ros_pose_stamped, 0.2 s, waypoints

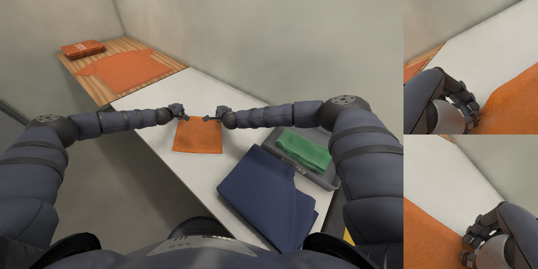R 669 -92 20, 31 7 -95, 95 0 31, 9, tips 15 36 124, 21 60 125, 4 60 125, -12 61 122, -28 63 109. L 687 114 19, 30 -12 -95, -93 17 -32, 0, tips 15 -43 122, 20 -57 124, 4 -56 124, -12 -55 122, -28 -57 109. Base. Head 0 52. Camera 126 0 565, 62 0 -78, 0 -100 0
right_pose: {position: {x: 0.6687, y: -0.0921, z: 0.0203}, orientation: {x: 0.694, y: 0.702, z: 0.135, w: 0.087}}
right_gripper: {position: 0.0093}
right_thumb: {thumb_x: 0.0151, thumb_y: 0.0360, thumb_z: 0.1238}
right_index: {index_x: 0.0209, index_y: 0.0603, index_z: 0.1254}
right_middle: {middle_x: 0.0040, middle_y: 0.0604, middle_z: 0.1253}
right_ring: {ring_x: -0.0122, ring_y: 0.0608, ring_z: 0.1217}
right_little: {little_x: -0.0275, little_y: 0.0630, little_z: 0.1093}
left_pose: {position: {x: 0.6866, y: 0.1144, z: 0.0195}, orientation: {x: -0.630, y: 0.760, z: -0.144, w: 0.077}}
left_gripper: {position: 0.0000}
left_thumb: {thumb_x: 0.0154, thumb_y: -0.0431, thumb_z: 0.1217}
left_index: {index_x: 0.0203, index_y: -0.0565, index_z: 0.1239}
left_middle: {middle_x: 0.0042, middle_y: -0.0559, middle_z: 0.1235}
left_ring: {ring_x: -0.0123, ring_y: -0.0554, ring_z: 0.1216}
left_little: {little_x: -0.0275, little_y: -0.0573, little_z: 0.1093}
base: {forward: 0.0000, left: 0.0000, turn_left: 0.000}
head: {pan: 0.000, tilt: 0.901}

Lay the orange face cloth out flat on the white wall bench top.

right_pose: {position: {x: 0.6684, y: -0.0924, z: 0.0193}, orientation: {x: 0.694, y: 0.702, z: 0.135, w: 0.087}}
right_gripper: {position: 0.0154}
right_thumb: {thumb_x: 0.0151, thumb_y: 0.0293, thumb_z: 0.1247}
right_index: {index_x: 0.0209, index_y: 0.0620, index_z: 0.1255}
right_middle: {middle_x: 0.0040, middle_y: 0.0620, middle_z: 0.1253}
right_ring: {ring_x: -0.0122, ring_y: 0.0627, ring_z: 0.1217}
right_little: {little_x: -0.0276, little_y: 0.0638, little_z: 0.1093}
left_pose: {position: {x: 0.6872, y: 0.1144, z: 0.0193}, orientation: {x: -0.630, y: 0.760, z: -0.142, w: 0.075}}
left_gripper: {position: 0.0008}
left_thumb: {thumb_x: 0.0154, thumb_y: -0.0399, thumb_z: 0.1228}
left_index: {index_x: 0.0205, index_y: -0.0560, index_z: 0.1241}
left_middle: {middle_x: 0.0042, middle_y: -0.0560, middle_z: 0.1245}
left_ring: {ring_x: -0.0123, ring_y: -0.0541, ring_z: 0.1216}
left_little: {little_x: -0.0275, little_y: -0.0560, little_z: 0.1093}
